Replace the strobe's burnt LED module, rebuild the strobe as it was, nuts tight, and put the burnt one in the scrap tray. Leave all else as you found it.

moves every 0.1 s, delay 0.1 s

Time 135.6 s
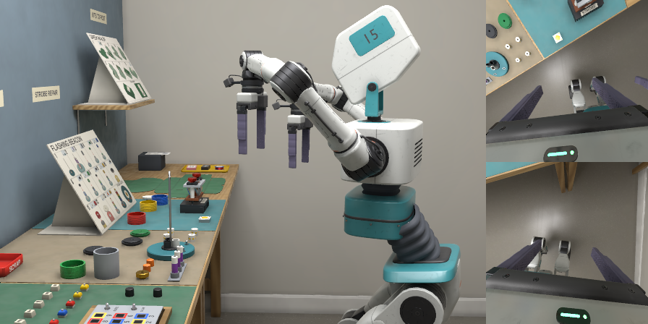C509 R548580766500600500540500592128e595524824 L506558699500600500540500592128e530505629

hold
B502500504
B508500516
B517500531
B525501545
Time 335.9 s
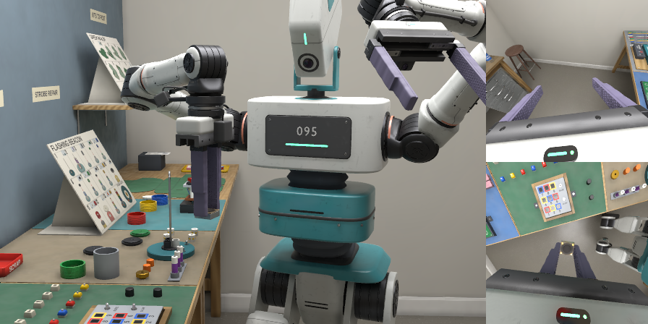C509 R482562518500600499543500590033e446507580 L576509466525560424405500469128e628480546

R456512527501496500500
R456512527501496500500
R456512527501496500500e472508535
R456512527500496500500
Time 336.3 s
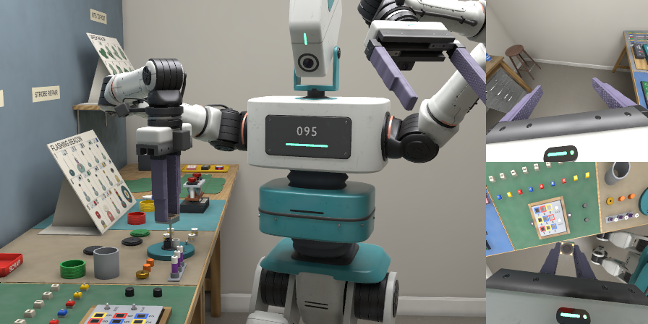C509 R462568530501600500538500593033e429512594 L576509466525560424405500469128e628480546

R456512527500496500500
R456512528501496501500
R456512527501496501500
R456512527500496500500
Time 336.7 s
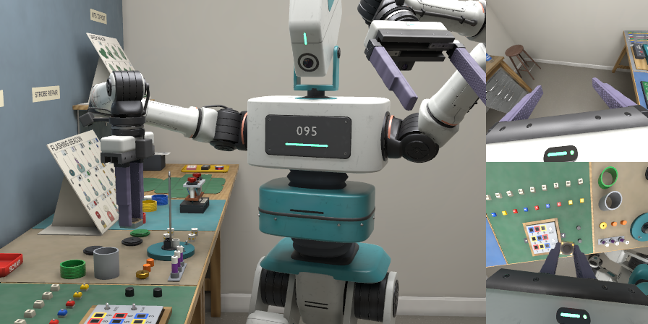C509 R442573542500600500532500595033e419517610 L576509466525560424405500469128e628480546

R456512527500496500500
R456512527501495501500
R456512527501496501500e494509531
R456512527500496500500e496507530
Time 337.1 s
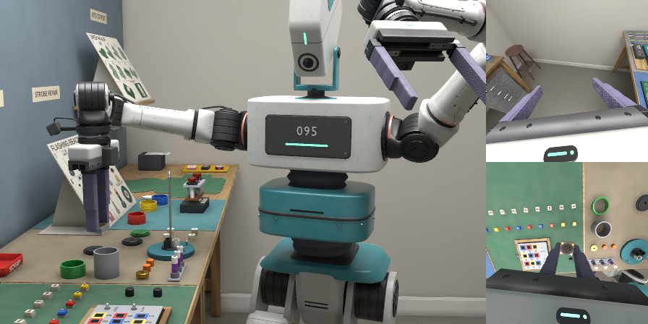C509 R422579554500600500525500597033e414523626 L576509466525560424405500469128e628480546

R456512526500496500500
R456513526500496501500
R456512527500496501500
R456512527500496501500
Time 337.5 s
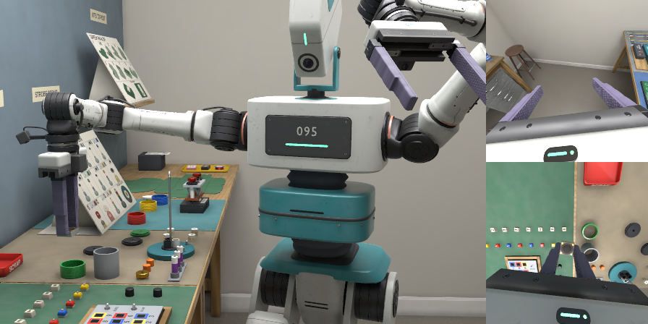C509 R403584566501600500519500598033e412527638 L576509466525560424405500469128e628480546

R456512527500496501500
R456512527501496501500
R456512526501496500500
R455512526500496500500
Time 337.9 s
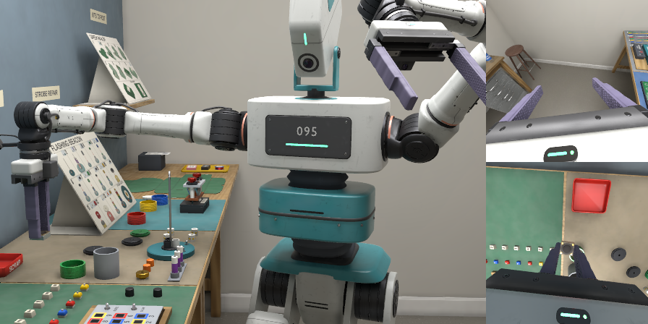C509 R381590579501600500512500599033e412531646 L576509466525560424405500469128e628480546

R456513527500495501500
R459516525500496501500
R463519522500497501500
R473518516500497501500
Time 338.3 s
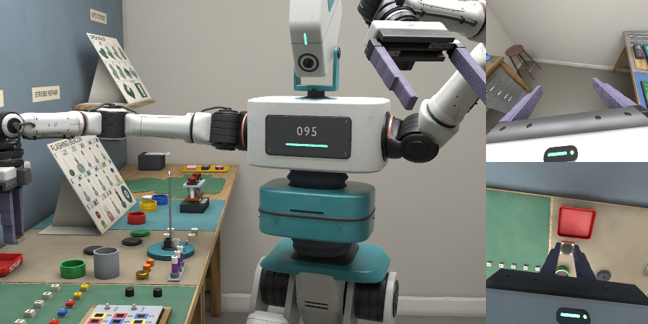C509 R364596589501600500507500600033e412532647 L576509466525560424405500469128e628480546

R483515509
R492508504500499501500
R498503501
hold
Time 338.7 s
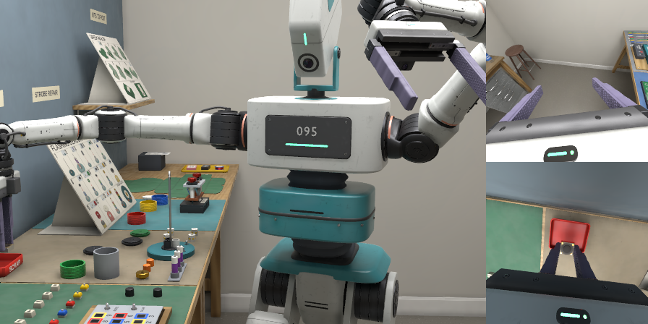C509 R358602593500600500504500600033e412533645 L576509466525560424405500469128e628480546

hold
hold
R496506500
R492514501e499499493 Le500500500
R494520501
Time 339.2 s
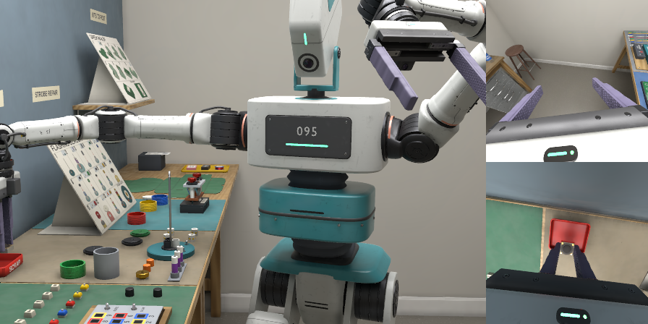C509 R357603593500600500504500600033e412534644 L576509466525560424405500469128e628480546

R498521500500500501500
R500519500
R500513500
R500506500
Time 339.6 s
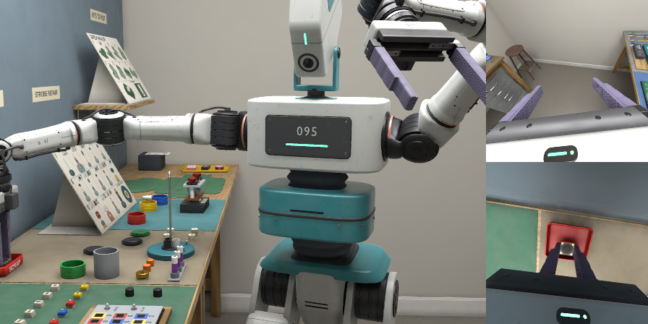C509 R355612593500600500504500600033e412535642 L576509466525560424405500469128e628480546

hold
R500501500
hold
R500501500500500500510
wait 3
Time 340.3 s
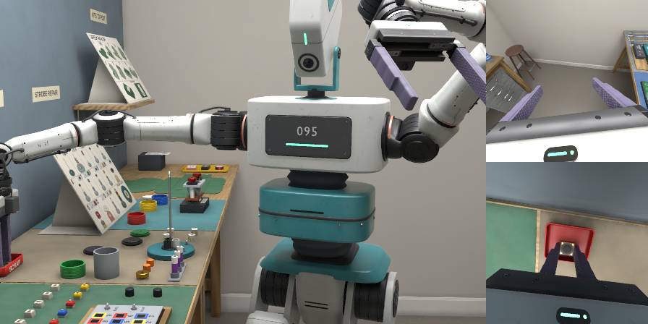C509 R355613593500600500504500600033e412535642 L576509466525560424405500469128e628480546

hold
hold
R500498500
R500492500
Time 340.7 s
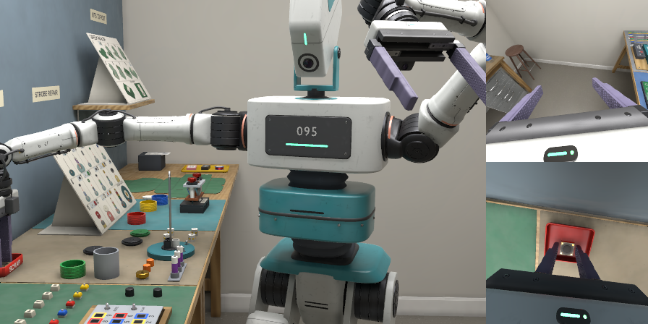C509 R356613593500600500504500600043e412535642 L576509466525560424405500469128e628480546

R501483500
R505473498
R509466495
R516464490
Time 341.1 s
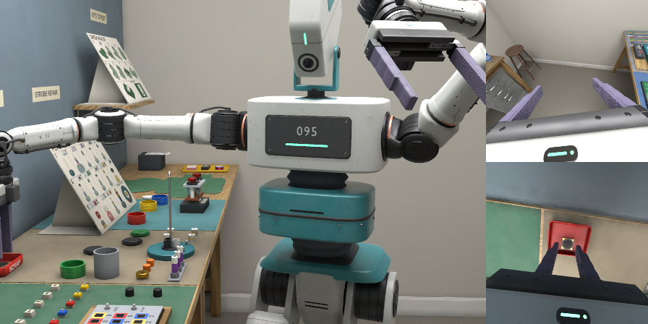C509 R358602592499600500504500600043e412533645 L576509466525560424405500469128e628480546

R522465487
R523467487
R521470488
R517478491
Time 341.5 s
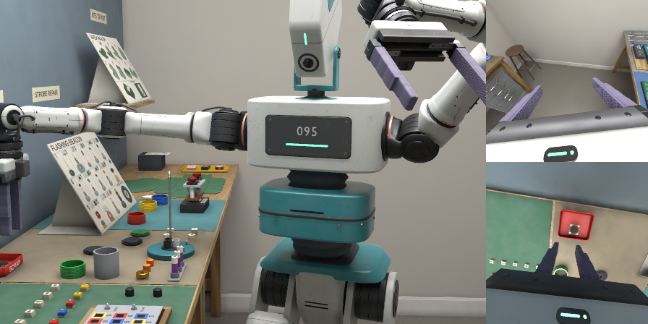C509 R366589587499600500504500600043e412531646 L576509466525560424405500469128e628480546

R512485494
R506493497
R501498499
hold
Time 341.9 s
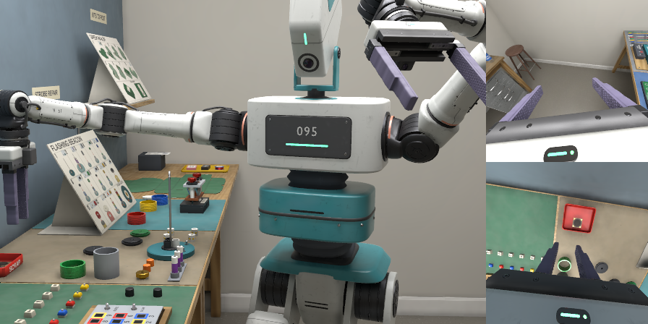C509 R370583585499600500504500600043e412530646 L576509466525560424405500469128e628480546

hold
hold
hold
hold
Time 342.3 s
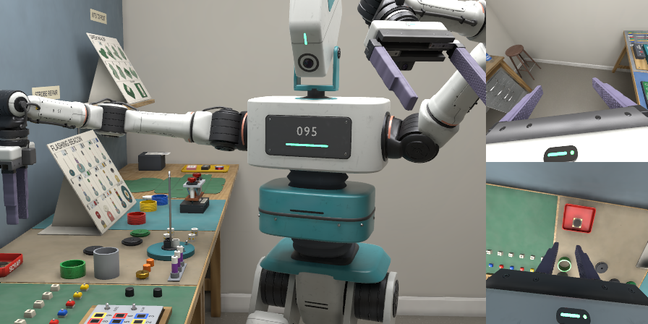C509 R370583585500600500504500600043e412530646 L576509466525560424405500469128e628480546

hold
hold
hold
hold
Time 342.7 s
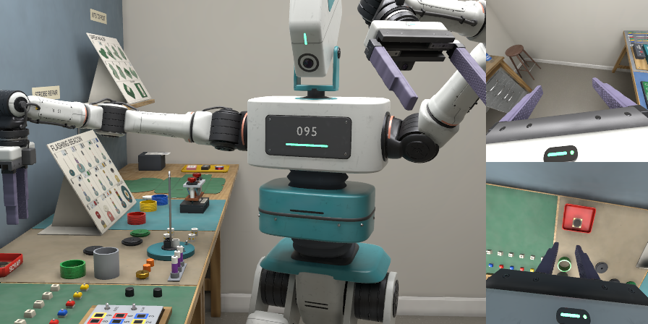C509 R370583585500600500504500600043e412530646 L576509466525560424405500469128e628480546

done
